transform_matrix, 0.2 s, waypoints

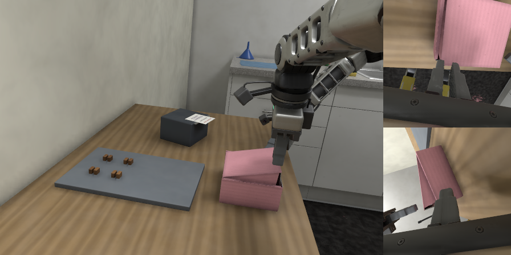R 463 -89 50, 20 88 -42, -9 -41 -91, 0. L 415 92 121, 2 -19 -98, 21 -96 19, 12. Base. Camera 348 676 374, 38 -86 -35, -90 -43 7
right matrix: 0.975 -0.094 0.201 0.463 -0.222 -0.411 0.884 -0.089 0.000 -0.907 -0.422 0.050; gripper: 0.000
left matrix: 0.978 0.208 0.017 0.415 0.208 -0.960 -0.189 0.092 -0.023 0.188 -0.982 0.121; gripper: 0.012
base: 0.000 0.000 0.000

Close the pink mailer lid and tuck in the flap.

left matrix: 0.963 0.270 0.002 0.425 0.270 -0.962 -0.053 0.064 -0.013 0.051 -0.999 0.118
